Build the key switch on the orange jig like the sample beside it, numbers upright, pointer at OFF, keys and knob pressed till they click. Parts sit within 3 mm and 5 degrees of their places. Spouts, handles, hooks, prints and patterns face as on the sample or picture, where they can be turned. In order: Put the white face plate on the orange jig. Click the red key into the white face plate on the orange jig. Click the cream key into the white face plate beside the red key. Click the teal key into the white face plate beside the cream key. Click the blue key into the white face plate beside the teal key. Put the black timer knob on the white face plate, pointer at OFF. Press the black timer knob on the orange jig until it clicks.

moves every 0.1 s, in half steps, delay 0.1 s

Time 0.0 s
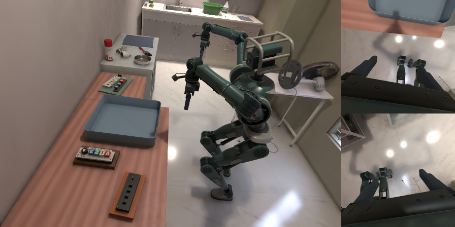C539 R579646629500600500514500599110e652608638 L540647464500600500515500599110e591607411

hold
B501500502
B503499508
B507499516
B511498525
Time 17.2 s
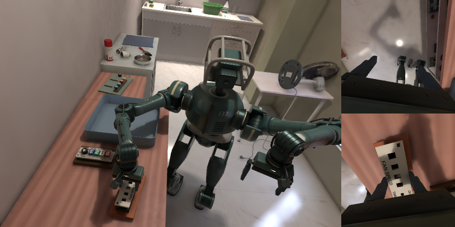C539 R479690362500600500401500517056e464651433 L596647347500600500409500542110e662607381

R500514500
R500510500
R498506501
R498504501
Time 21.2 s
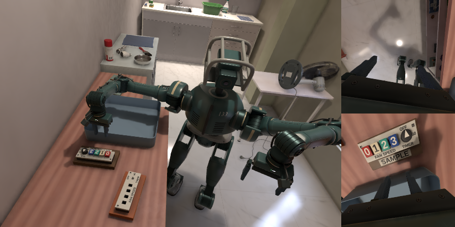C539 R432682432500600499402500518042e448650502 L596647347500600500409500542110e662607381

R452500614
R457498616
R462498619
R469500621500502500500
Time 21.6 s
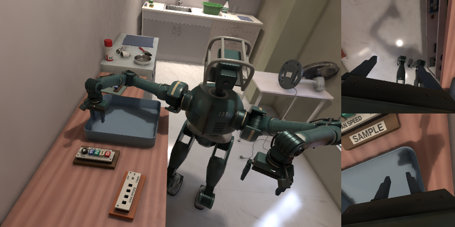C539 R423682458500600500402500519042e456650521 L596647347500600500409500542110e662607381

R474500622
R480500622e556484570
R487500624e564466570
R493500624e566458561
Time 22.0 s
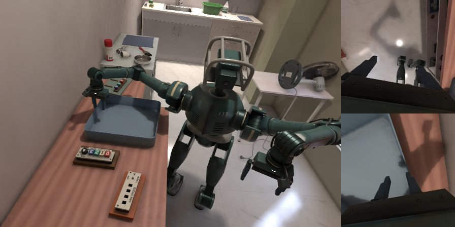C539 R418682485500600499402500520042e468646538 L596647347500600500409500542110e662607381

R498498625500502500500e565468553
R503498623e567466546
R508500623
R514500624
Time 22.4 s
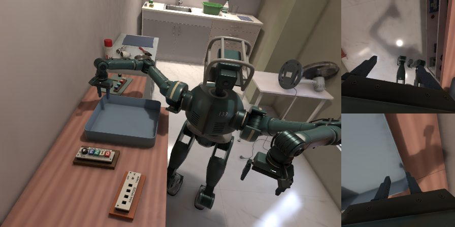C539 R419682516500600499402500521042e484639549 L596647347500600500409500542110e662607381

R518500622502502499500
R519498624
R519498624
R520500622
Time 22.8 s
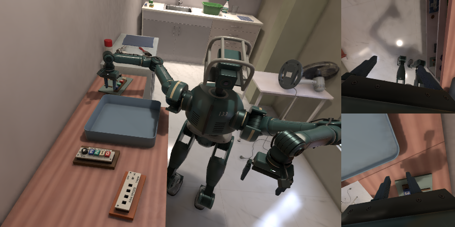C539 R423682540500600499402500522042e495639554 L596647347500600500409500542110e662607381

R520500622500502500500
R520502622
R517506620
R517514612
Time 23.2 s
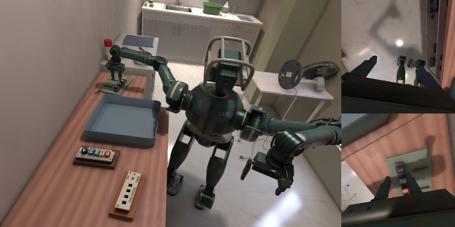C539 R428683570500600498403500523042e500640556 L596647347500600500409500542110e662607381

R516522596
R510528570
R505534541
R501528516
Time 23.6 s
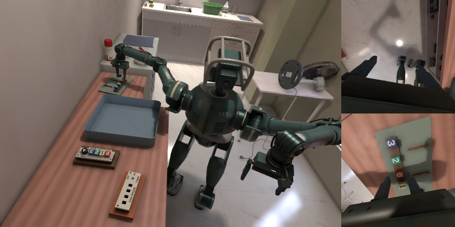C539 R430689583500600498403500522042e499643556 L596647347500600500409500542110e662607381

R499518504
R500510500
R499506498
R499504498
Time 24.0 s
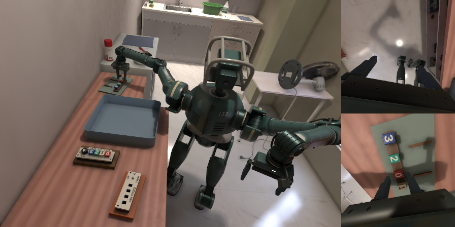C539 R430692583500600499403500522042e499644557 L596647347500600500409500542110e662607381

hold
R500502500
hold
hold
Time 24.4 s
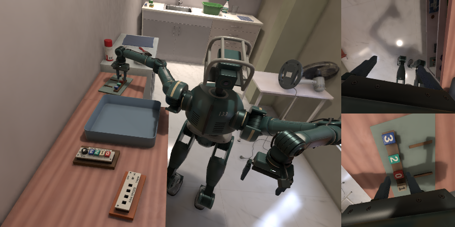C539 R430692583500600499403500522042e499644557 L596647347500600500409500542110e662607381

hold
R498506501
R498514501
R498520501
R500522500
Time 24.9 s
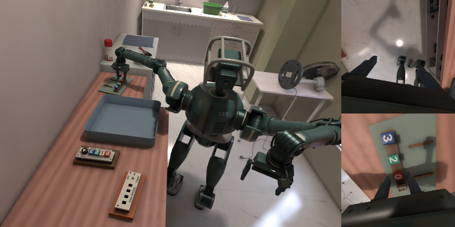C539 R430695583499600499403500522042e499646557 L596647347500600500409500542110e662607381

R500516500
R500510500
hold
hold
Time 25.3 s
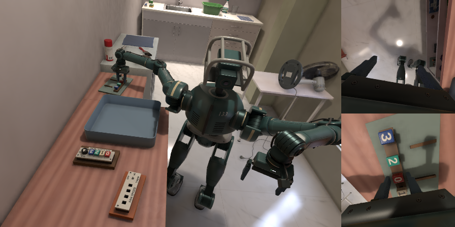C539 R430697583500600499403500522042e499647557 L596647347500600500409500542110e662607381

R501500502500500500474
hold
hold
hold
hold
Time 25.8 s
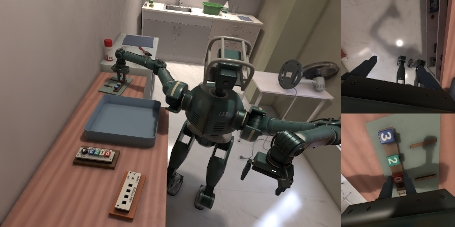C539 R430697584500600499403500522026e499647557 L596647347500600500409500542110e662607381

hold
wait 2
R500482500
R499460496
R498438486500498500500
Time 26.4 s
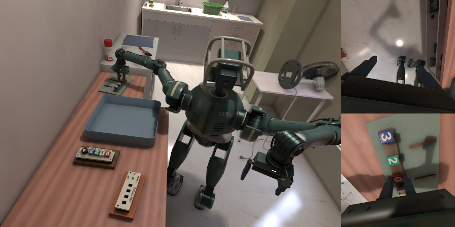C539 R430694584499600499403500522026e499645557 L596647347500600500409500542110e662607381

R496424468499494498500
R492426435499486498500
R486440404500478500500
R483464386500468500500
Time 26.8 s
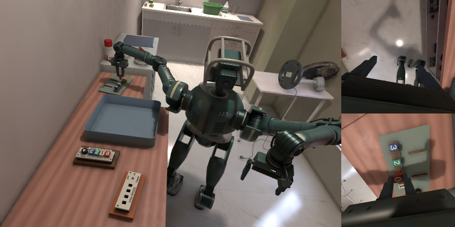C539 R428679573500600499401500515026e499638556 L596647347500600500409500542110e662607381

R483484380498460501500
R481496376497452499500
R481500374499448498500
R483502373500448500500
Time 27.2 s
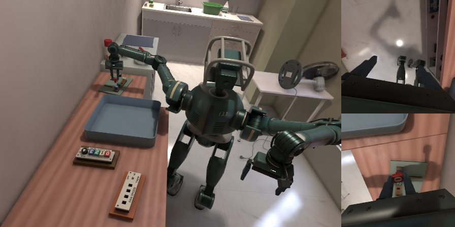C539 R424675543501600499403500477026e495638554 L596647347500600500409500542110e662607381

R483502375498448501500
R483500375497448499500e450490474
R483500373499448498500e449470466
R487502374500448500500
